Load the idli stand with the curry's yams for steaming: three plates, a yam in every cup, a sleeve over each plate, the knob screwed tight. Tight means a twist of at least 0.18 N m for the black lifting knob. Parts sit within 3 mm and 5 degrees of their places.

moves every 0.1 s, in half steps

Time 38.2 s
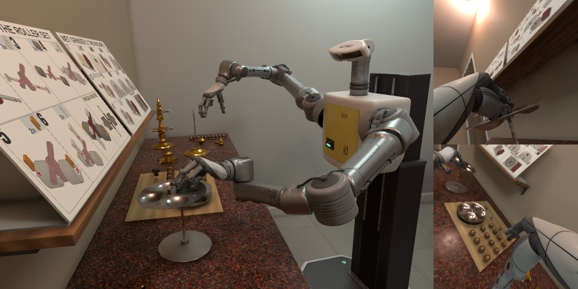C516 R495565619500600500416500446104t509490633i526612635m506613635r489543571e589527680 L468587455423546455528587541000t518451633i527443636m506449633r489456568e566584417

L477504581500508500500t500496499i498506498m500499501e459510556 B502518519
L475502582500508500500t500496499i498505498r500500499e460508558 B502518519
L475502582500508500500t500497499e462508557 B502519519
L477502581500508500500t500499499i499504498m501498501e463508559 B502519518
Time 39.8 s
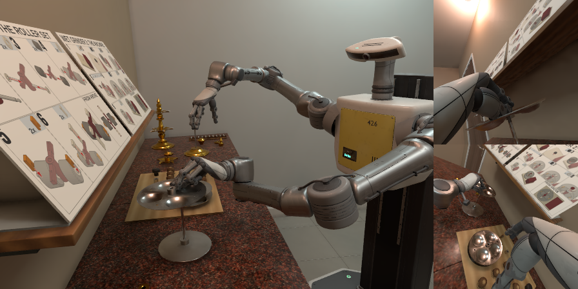C516 R487564560500600500428500430104t509490633i526612635m506613635r489543571e568527638 L468587455424546455528587541000t518450634i527443637m506450633r489456568e567586417

L484502560500506500500t500499500i498505498e483500551 B502513514
L485502557501506502500e485502551 B502512513
L484502553501506502500e487500545 B501512512
L486502548500506500500t500501500i499504499e487498544 B501512511
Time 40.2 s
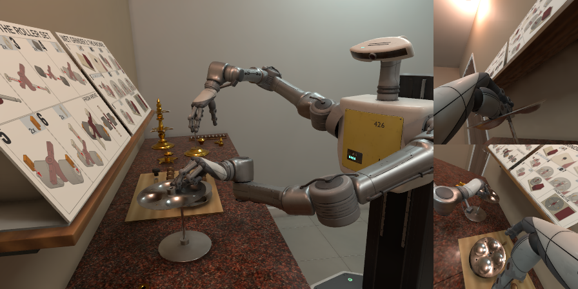C516 R487565549500600500431500428104t509490633i526612635m506613635r489543571e564527630 L468587455423546455527587542000t518450634i526443636m507449633r489457569e569585419

L487502545r500500501e488498543 B501511511
L488502543500504500500 B501510510
L489502538500504500500t500498499i498506498m500499501 B501509509
L491502533500504500500t500498499r500500499 B501508508
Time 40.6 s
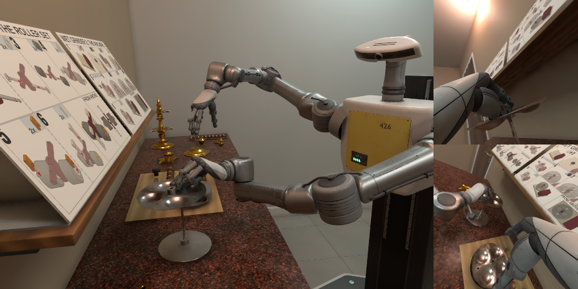C516 R488565540500600500433500426104t509490633i526612635m506613635r489543571e562527624 L468587454424546455528587542000t519450633i527442637m507449633r489457570e570585420

L492502531500504500500t500497499i498507497 B501507507
L493502526t500495498i498508497m500501500r500499498 B501506506
L493500522499502503500t500494498r500499498 B501505505
L494500517499502503500t501485493i495515494m499506497r500500497 B501504505
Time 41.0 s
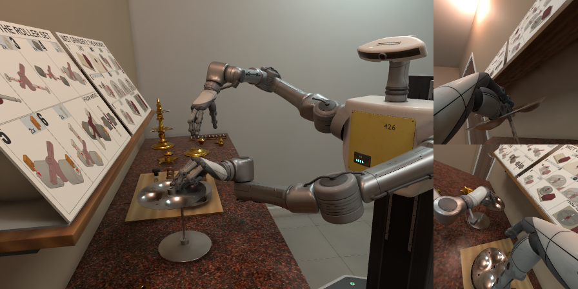C516 R488564534500600500434500425104t509490633i526612635m506613635r489543571e561527619 L468587454424546455528587542000t519449633i527442637m506449633r489456568e572585421

L497500514500502500500t501490496i496512496m500503499r500500497 B500503504
L497502510500502500500t500496498i498509497m500500501r500499497 B500503503
L500500506t500498499m501499501r500499499
L501500502t500497499r500500501
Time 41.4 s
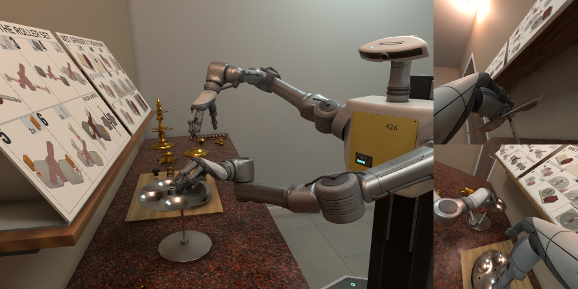C516 R488564532500600500435500424104t509490633i526612635m506613635r489543571e560527617 L468587454423546455528587542000t519449633i528443636m506450633r489455564e572585421

Lt500497499
Lt500497499
Lr500500501
hold
hold
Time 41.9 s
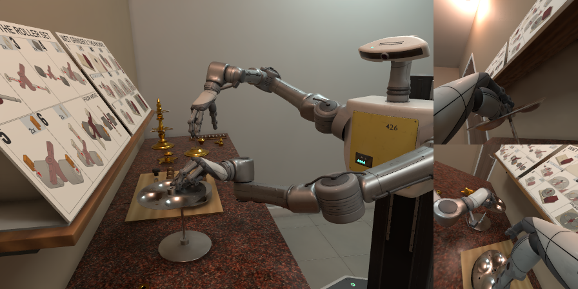C516 R488564532500600500435500424104t509490633i526612635m506613635r489543571e560527618 L468587454423546455528587541000t519450633i528443636m507450633r489456566e572585421

R500496489500506500500t501504501i500497501m500498500 L502498499
R497492475503512501500t501507501i500494501m500494500
R493484453504522500500t502510500i500491500m500491500 Lt499501500i498504498m500497501
R490478435507532502500t502510500i500490500m500490500 Lt500496499i497508498m500499501r500500501
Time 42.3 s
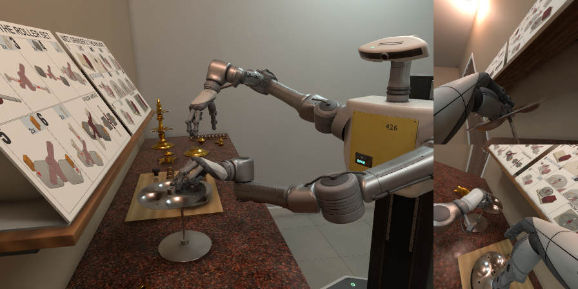C516 R487563526500600502427502432089t510499634i526603636m506605635r489543571e555529615 L468587454423546455528587541000t519450633i528443636m506450633r489456566e572585421

R488474417507542502500t502510500i500491499m500490500 Lt499500500i497504498m500497501r500501502
R487472409508546503500t502510500i500491500m500489500 Lt500499500i497505498m500498501
R485470405510548503500t502510500i500490500m500489500 Lt499500500i498504498m500497501
R483474404510548503500t502511500i500490500m500489500 Lt500498499i498507498m500499501
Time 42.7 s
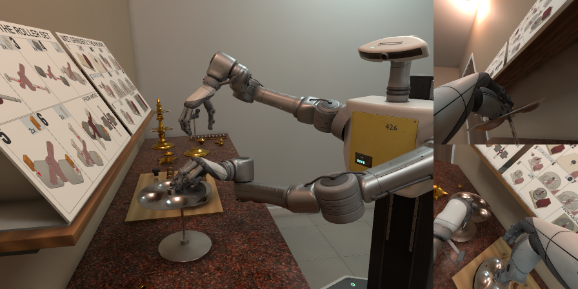C516 R483557508501600508409504459064t512511634i526591636m506592635r489543571e534535598 L468587454423546455528587542000t519450633i527442636m506449633r489457568e572585421

R481478400510548503500t502510500i500489500m500489500 Lt500497499
R481482400510546503500t502510500i500489500m500489500e430490360 Lt500496498r500499499
R482488408510540503500t500503500i500498500m500498500e454468372 Lt500497499m500499500
R483492416508536503500t501518497i499491499m500491498r500500498e473456390 Lt500497499
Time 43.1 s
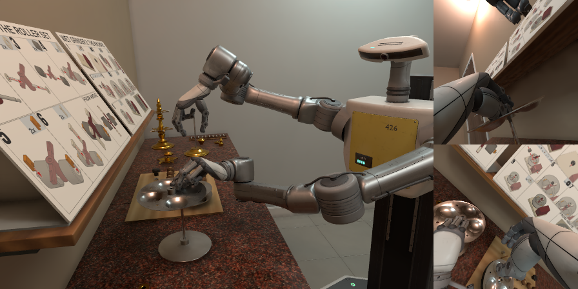C516 R479554489503599513401505489045t514521634i526582636m506582635r489543571e520533571 L468587454423546455528587542000t519450633i527442637m506450633r489456567e572585421

R482496425505532502500t500499500i500497500m500498500r500501500e486452401 Lt500495498i498508497r500500499
R483500427505530502500t500500501m500497500r500500501e493452402 Lt500494498m501500500r500500498
R481504428505528502500t499494501r500500501e499452402 Lt500493498i497509497m500501500
R481506428505528502500e505454400 Lt500492497r500499498
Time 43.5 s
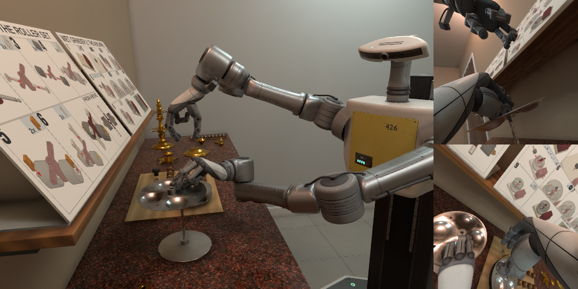C516 R474555474506599516401504511038t514523634i526578636m506578635r489544572e518523551 L468587454423546455528587542000t519449633i527442637m506450633r489456565e572585421

R481508428505526502500e510458398 Lt500496498i497507497m500499500
R481510428505526502500e515464394 Lt500499499i498506497m500498501r500500501
R479510429503526503500e521468387 Lt500496498i498507497m500499500
R479510429503526503500e523484385 Lt501489496i497511496m500502499r500501500
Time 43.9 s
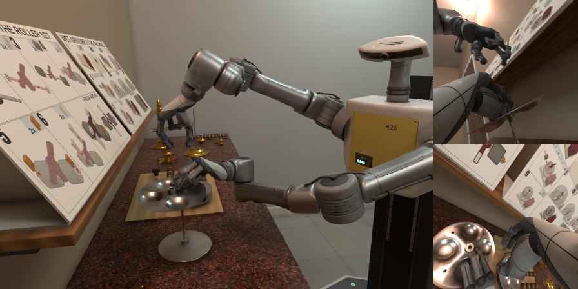C516 R470557459508598518405503530039t514523634i526578636m506578635r489544571e521514530 L468587454423546455528587542000t519449633i527442636m506450633r489455566e572585421

R480514431503524503500e526498381 Lt500493498i497509497m500501500r500499497
R480520435505524502500e527514381 Lt500496499i497508498m500499501
R483528449503520503500 Lt500499500i498506498m500498502
R487536464503514501500 Lt499501500m501497501r500501501
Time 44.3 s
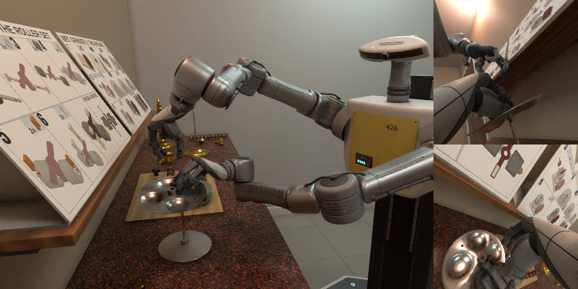C516 R466561447510597520411500545039t514523634i526578636m506578635r489544571e526515507 L468587454423546455528587542000t519449633i527442637m506450633r489454563e572585422

R489544483501510502500 Li499506498r500501503
R493550494 Li498506498r500501504
R494550502500502500500 Lt500496499i498508498m500499501
R497548508 Lt500494498i497509497m500501500r500500499
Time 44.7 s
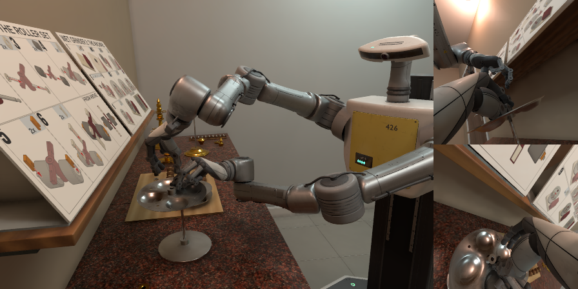C516 R463572446511597520412500548039t514523634i526578636m506578635r489544571e525522503 L468587454423546455528587542000t519450633i527442637m506449633r489456567e572585421

R498540507 Lt500495498i497508497m500500501
R500530506 Lt499500500i498505498m500498502r500500499
R501514504 Lt500498499i498506498m500498501r500500502
Lt500497499
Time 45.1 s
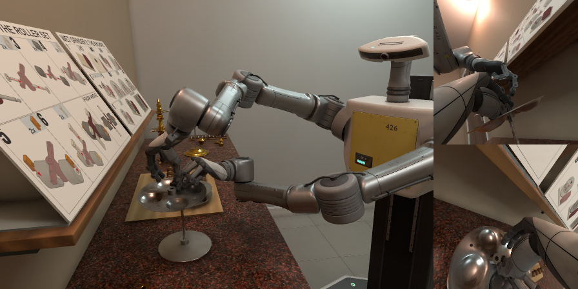C516 R463577447511597520412500548039t514523634i526578636m506578635r489544571e523525505 L468587454423546455528587541000t519450633i527442637m506450633r489456566e572585421

R504498500 Li498507497m500499500
Lt500496498i498508497
Lt500495498r500500499
R504502500500496500500 Lt500492497i497509497m500501500r500500498
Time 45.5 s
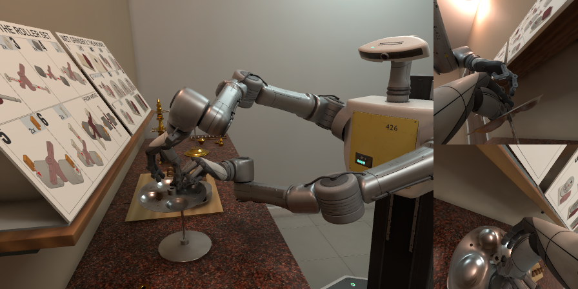C516 R463577447511597520412500548039t514523634i526578636m506578635r489544571e523525505 L468587454423546455528587542000t519449633i527442636m506450633r489455567e572585421

R506508500500490500500 Lt501490496i496510496m500502499r500500497
R509516501502484499500e495502510 Lt500494498i497509497m500501500
R511522502503482501500e494502513 Lt500499500i498506498m500498501
R510526503503486501500e493510515 Lr500500501
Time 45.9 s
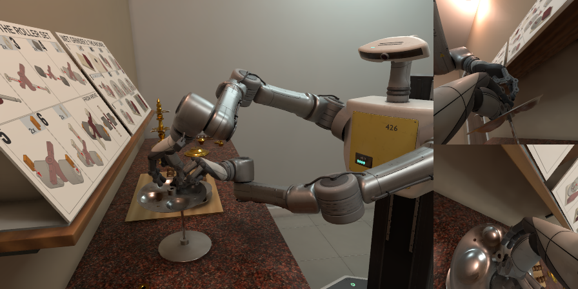C516 R464581448509597522408499538039t514523634i526578636m506578635r489544571e522524508 L468587454423546455528587541000t519449633i527442637m506450633r489455564e572585421

R507526506500492500500e491514510 Lt499501500m501497501r500500502
R506526504499496498500e493514505 Lt499500500r500500503
R506520504 Lt500499499m500498501
R503510503 Lt500497499i498507498m500499501
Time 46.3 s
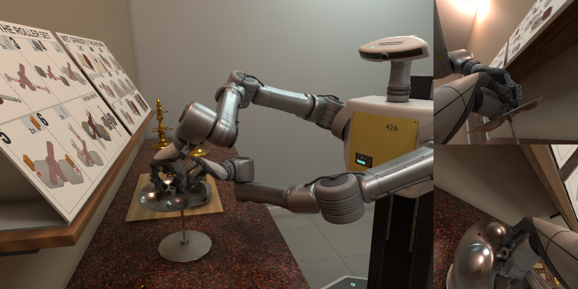C516 R465586449509597522407500536039t514523634i526578636m506578635r489544571e521526511 L468587454423546455528587542000t519450633i527442637m506449633r489455567e572585421

Lt500496498i498508497r500500499
Lt500493498i497509497m500501500r500500498
Rt500503500i500496500m500497500 Lt500494498
Rt501505500i500495500m500496500 Lt500493498r500500498
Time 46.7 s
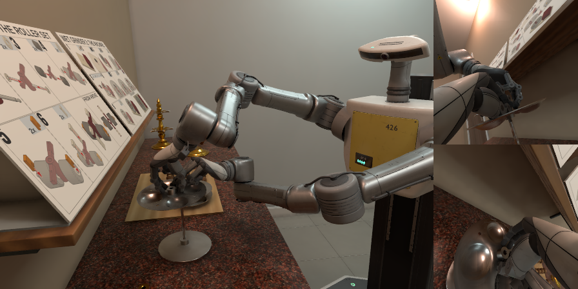C516 R464586449509597522407500536036t514524634i526576636m506576635r489544571e520526511 L468587454423546455528587542000t519449633i526442637m506450633r489455565e572585421

Ri500494500m500496500 Lt500499499i498507498m500498501r500500499
Rt501504500i500494499m500496500 Li499506498
Ri500494500m500496501 Lt499500500m500497501r500500502
Rt500503500i500495500m500496500 Lt500495498i498508497m500499500
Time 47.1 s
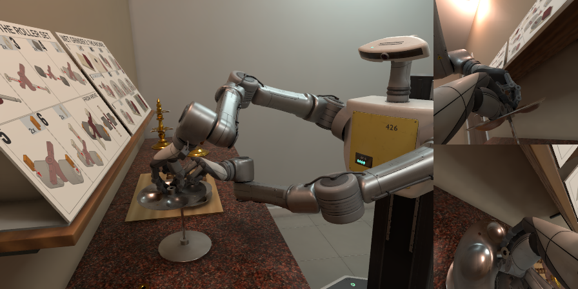C516 R464586449509597522407500536025t515529634i526569636m506571636r489544571e520526511 L468587454423546455528587542000t519450633i527442637m506450633r489456566e572585421

Rt500503500i500496500m500495500 Lt500492497i497509497m500501500r500500501
Rt500503501i500494500m500495500 Lt500494498i497508497m501500500r500500499
Rt500499500i500499500m500495500 Lt500493498i497509497
Rm500494500 Lt500496498i498507497
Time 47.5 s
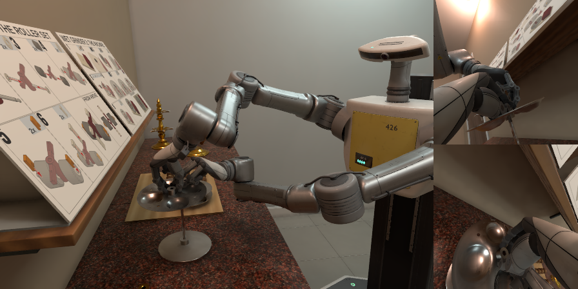C516 R464586449509597522407500536022t515529635i526567636m506567636r489544571e520526511 L468587454424546455528587542000t519449633i526442637m507450633r489455565e572585422

Rt500502499i499497499m500499499 Lt500498499m500498501
Rt501511498i499493498m500496497r500500499 Lt500499499r500500502
Rt502519496i498489497m500492496r500500497 Lt500492497i498509497m500501500r500500501
Rt502523493i498486496m500488495r500500497 Lt501490496i497510496r500500499
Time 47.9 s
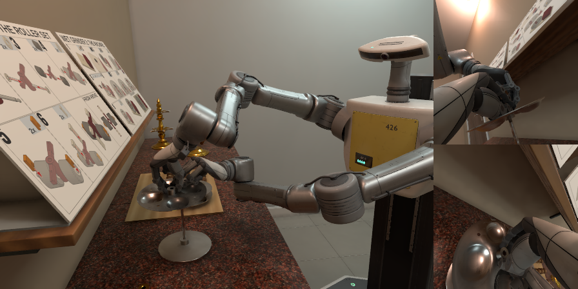C516 R464586449509597522407500536019t515532634i526567636m507567635r489544569e520526511 L468587454424546455528587542000t519449633i527442636m507450633r489456566e572585421

Rt502522493r500500497 Lt501491496
Rt502521493r500500497 Lt500495498i497508497m499500500
Rt502521493r500500497 Lt500493498i497509497
Rt502521493r500500497 Lt500491496i497511496m500501499r500499499
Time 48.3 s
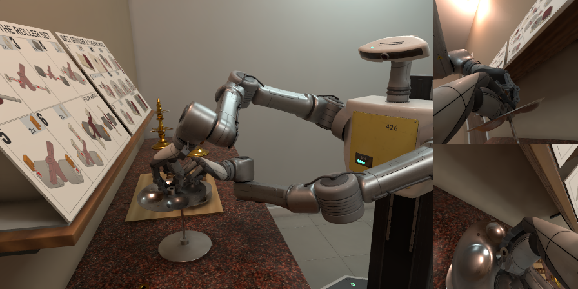C516 R464586449509597522407500536018t516532634i527566636m507566635r489544566e520526511 L468587454424546455528586542000t519449633i526441637m506450633r489456565e572585421

Rt502521493r500501497 Lt500492497i498510497
Rt502521493r500501497 Lt500495498i498509497m501500500
Rt502521493r500501497 Lt500495498
Rt502521493 Lt500496499i497508497m500499501r500501501
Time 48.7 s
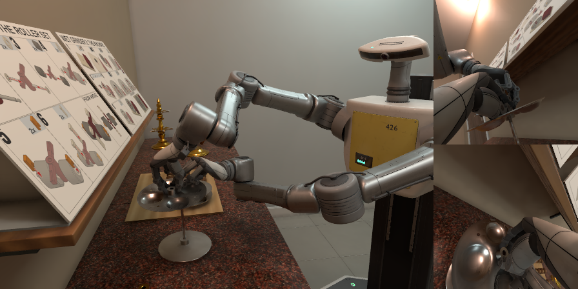C516 R464586449509597522407500536018t516532634i527566636m507566635r489545562e520526511 L468587454424546455528587542000t519449633i527442637m507450633r489455564e572585421

Rt502521493r500501498 Lt500497499
Rt502521493m499490496 Lt500497499i498507498r500501502
Rt502521493r500502499 Lt499501500i498505498m500497501r500500501
Rt502521493 Lt499504501i499504499m500496502r500500502
Rt502521493 Lt499504500r500500503
Rt502521493 Lt500501500m500497502r500501503
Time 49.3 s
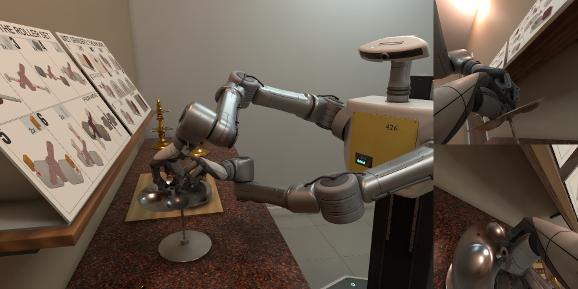C516 R464586449509597522407500536018t516532634i527566636m507566636r489547560e520526511 L468587454424546455528587542000t519450633i527442637m506450633r489456567e572585421

Rt502521493 L508498503t500498499i498506498m500498501
Rt502521493 L512496508t501489496i497510496m500502499r500500499
R504500499t502522493 L516494513t500492497i497509496m500501499r500499497
Rt502522493i497487495 L519492516t500493498
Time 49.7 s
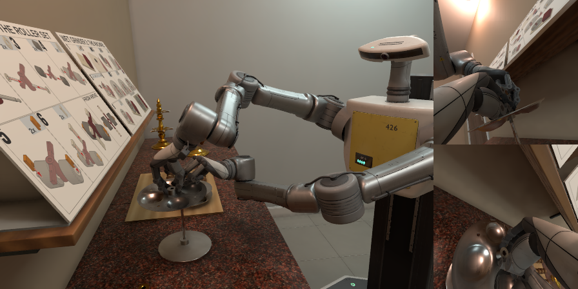C516 R464586449509597522407500536018t515532634i527566636m507566635r489547560e520526511 L469587455424546455528586542000t519449633i527442637m506450633r489456568e572585422

Rt502522493 L529492521t500494498i497509497r500499498
Rt502519495i497488496m499492497 L542490527t500492497i497510497m500501500r500500498
Rt501516495i498489496m499494497 L559488537t500494498i497509497m500500501e501504502
Rt501516496i498490497m500494498 L570484544t500497499i498508497m500499501
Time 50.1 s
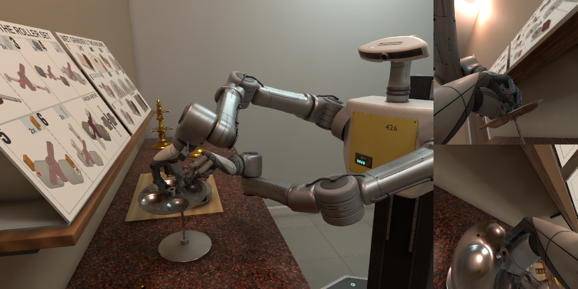C516 R465586449509597522407500536018t515532634i526566636m506566635r489547560e521526511 L477585461423546455528587542000t519449633i527441637m506450633r489455564e573586422

Rt501516496m500495498 L578484541t499501500i498506498m501497502
Rt501516495 L582484529t499504501i499504499m501495502r500500502
Rt501516496 L580488497t499504500i499503499m500496502r500501504e510512470
R504496499t501516496 L578490464t499504500i499503499m500495502e515506443
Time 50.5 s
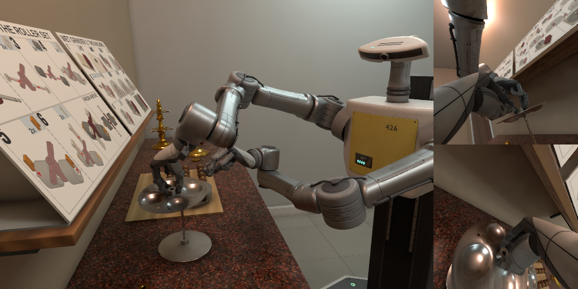C516 R465586449509597522407500536018t515532634i526567636m506566636r489547560e521526511 L493582467423546456528587541000t518450633i527442637m506449633r489456566e574588420

R504488499499500503500t501515496 L577494428t497517503i502489502m501482505r500500503e532532421
R504478500494500502500t501516495i498489496 L578496406t493542504i502467503m501459507r500500503e555570413
R503468503491498504500t501516495 L577496394t491556500i501451499m500448503r500500503e576600418
R504466505488494502500t501516495 L574494391t493543496i501459496m499457497e589608430
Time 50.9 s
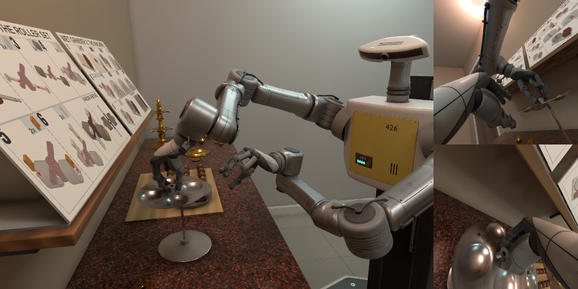C516 R465583449507598519406500535018t515532634i526566636m506566636r489547560e520524514 L508582450423546456528586542061t512488637i529410640m507411640r489456570e583600403

R508474510492484501500t501517495m500494498 L564496388i497477495e599608439
R511486513496472501500t501519494i498488496m500493497 L553496381m500490497e603598446
R514494514498462501500t501521494i498486496m500492497 L542498375t500502500i497497499e597562433
R515496516500456500500t501522493 L530496371e588522415
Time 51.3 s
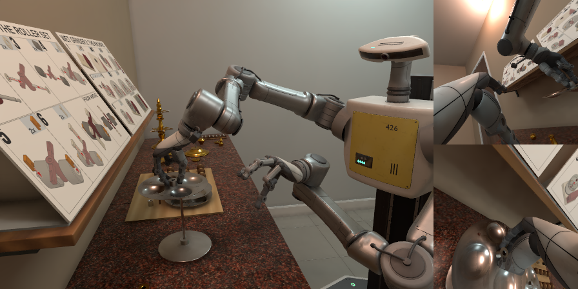C516 R466580451503599516402500518018t515532634i526566636m507566636r489547560e519521524 L519581426423547456529586542104t509511633i526390636m506387636r489456571e603618391

R515496518500454500500t501522493i498486495 L519496371e580494407
R515498518499454498500t501522493 L511496372e579484410
R513498518499456498500t501522493 L507496371e580478418
R513498517500462500500t501522493 L507496371e581476426
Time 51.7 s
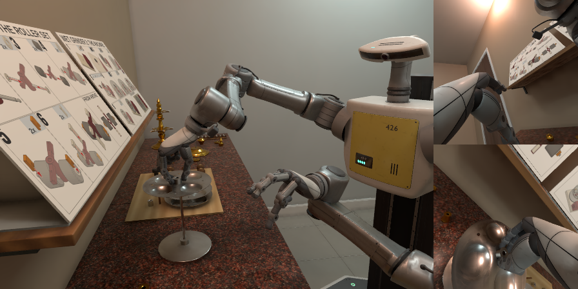C516 R468580454498599517401501486018t516532634i527566636m507566636r489547560e518520537 L521581400423546455528587541104t509510633i525389635m507387636r489456571e619615372

R511498513500472500500t501522493 L507496373e581472431
R507498508499482498500t501522493 L507496378e575470439
Rt501522493 L506496391e565470452
Rt501522493 L507496412e551476466
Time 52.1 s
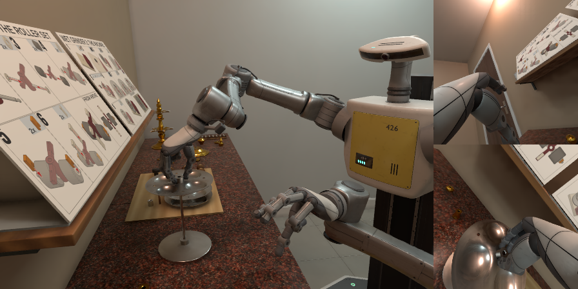C516 R469580456496599516404501471018t516532634i527566636m507566636r489547560e518520543 L522580375423546455528587542104t509510633i525389635m507387636r489456571e635609360

Rt501522493 L505496440e535484478
Rt501522493 L505498462
Rt501522493 L503498484
Rt501522493
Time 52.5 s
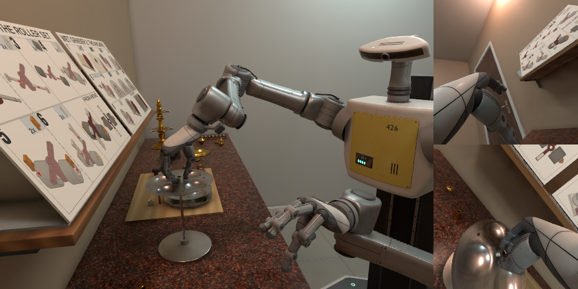C516 R469580456496599516404501472018t516532634i527566636m507566636r489547560e518520543 L523580365423546455528587542104t509510633i525389635m507387636r489456571e641607356

Rt501522493
Rt501522493
R503498501t501522493
R503504501499500503500t501522493
R503514501t501522493
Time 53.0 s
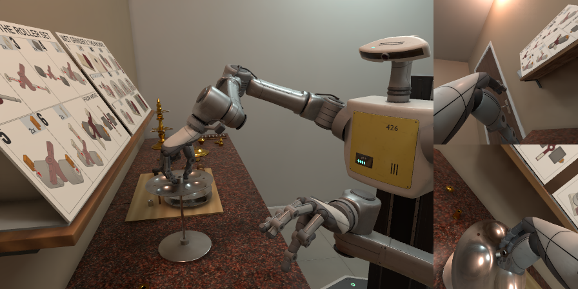C516 R470581456496599516404501472018t516532634i527566636m507566636r489547560e518521543 L523580366423546455528587541104t509510633i525389635m507387636r489456571e640607356

R501520504t501522493
R501522504t501522493
R501528502t501522493
R503536501498500501500t501522493i497486495
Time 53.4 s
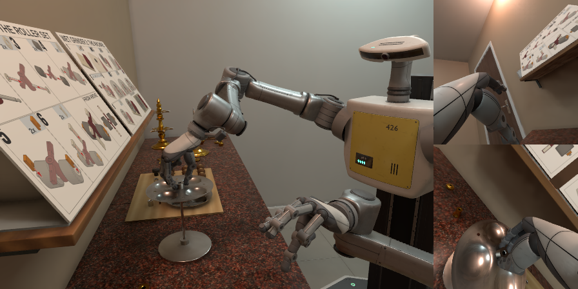C516 R469586456495599516404500472018t516532634i527566636m507566636r489547560e517523543 L523580366423546455528587541104t509510633i525389635m507387636r489456571e640607356

R501546504486498497500t501522493
R501550508474498493500t501522493
R498550511463498488500t501522493e492546559
R500550511456498487500t501522493e495550566
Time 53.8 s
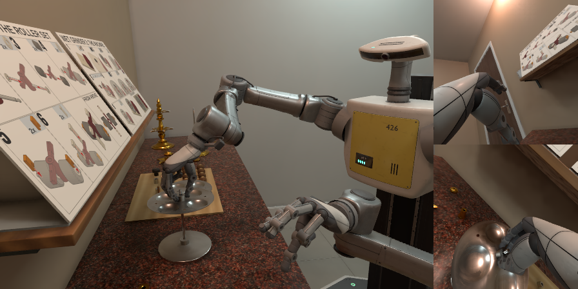C516 R469596456500600500404500471018t516532634i527566636m507566636r489547560e515531551 L522580366423546455528587541104t509510633i525389635m507387636r489456571e640607356

R500554511455498487500t501522493m499493498e498556567
R500560511459500488500t501522493 L502498499
R500574506470500490500t501522493
R501582504t501522493
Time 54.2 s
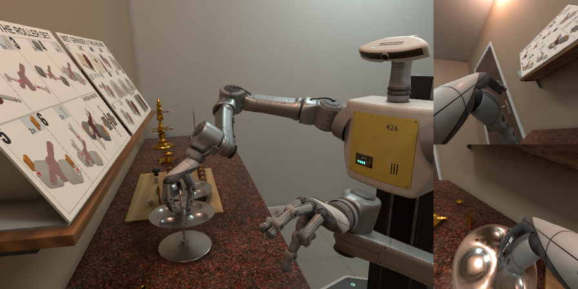C516 R469608457508596474405500470017t516532634i527566636m506565636r489547560e515542563 L523580366423546455528587541104t509510633i525389635m507387636r489456571e641607356

R501578502t501522493
R502564499t501522493i497485495m501495498
R502542499498500501500t501522493
R503526501t501522493
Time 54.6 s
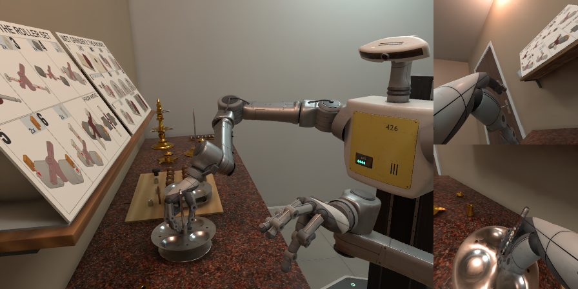C516 R469622457509596472405500470017t516533634i527566636m507565636r489547560e514552563 L522580365423546455528587541104t509510633i525389635m507387636r489456571e640607356

R503510501t501522492i496485494
R503506501t501516495i497489496m500496498
Rt500506499i499496499m500498500
Rt500499500i501500500m499500500
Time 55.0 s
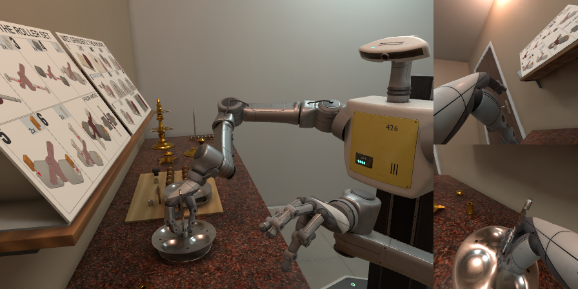C516 R469624457508596472405499470018t516532634i527567636m507565636r489547560e514553563 L523580366423546455528587541104t509510633i525389635m507387636r489456571e640607356

Rm500501500
Rt500499500i500501500
Rm500501500
Rt500498500i499503500m500504500
Rt499494499i499507499m500510499r500498503
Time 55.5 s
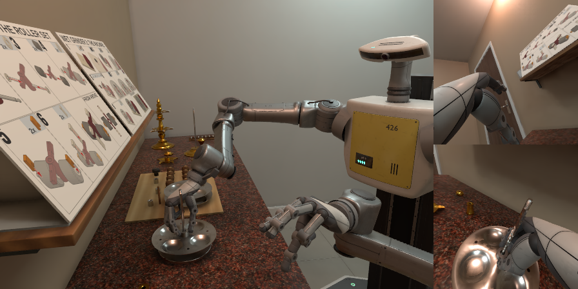C516 R469624457508596472405500470022t515530634i527569636m507568636r489547560e514553563 L523580366423546455528587541104t509510633i525389635m507387636r489456571e640607356

Rt499493499i499508499r500497507
Rt499496500r500497507
Rt500500501i499502500m500501500r500499506
Rt500502500r500500504
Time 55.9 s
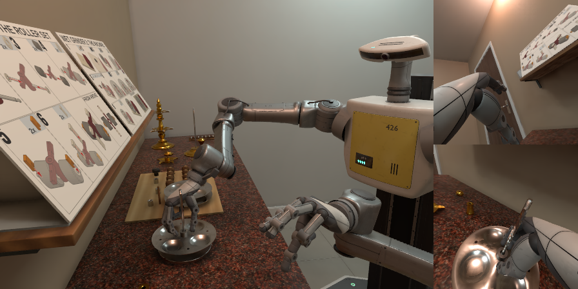C516 R469624457508596472405500470036t514524634i526576635m507576635r489544568e514553563 L523580366423546455528587541104t509510633i525389635m507387636r489456571e640607356

Rr500500503
Rt500501500
hold
Rr500500501
hold
R502496499
R502486499e499486492
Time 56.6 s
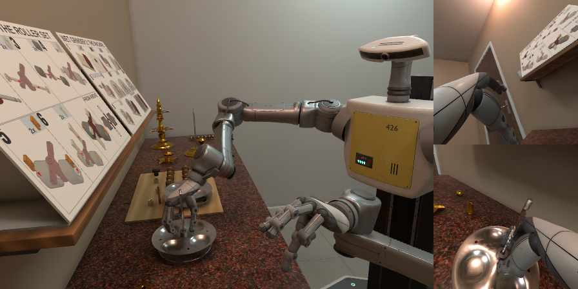C516 R469624457508596472405500470034t514526634i526576635m507576635r489544571e514553563 L523580366423546455528587541104t509510633i525389635m507387636r489456571e640607356

R503474501t500498500i500501500m500502500
R501462513502502499500t499495500i500505500m500505500
R501458530504504499500t499493500i500506500m500507500
R498464556506510500500m500505500
